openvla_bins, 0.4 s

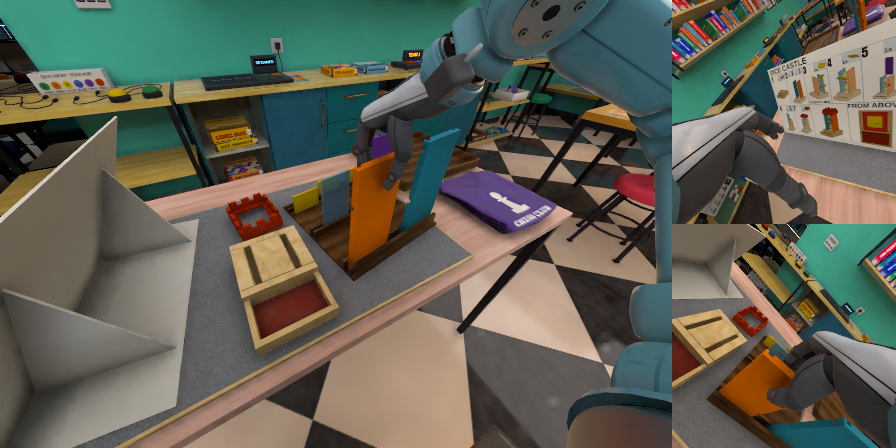R 65 -73 341, 0 75 67, -61 -53 59, 24, tips 15 28 125, 21 67 126, 4 67 125. L -555 50 154, 11 73 67, -29 67 -68, 96, tips 15 12 123, 21 -106 124, 4 -106 125. Base. Head -28 42. Camera 1143, 0 -74 -67

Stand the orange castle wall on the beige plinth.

128 148 146 128 128 128 21 128 133 128 128 122 128 128 124 128 128 128 128 128 128 128 255 128 128 128 128 128 128 128 128 128 128 128 128 128 128
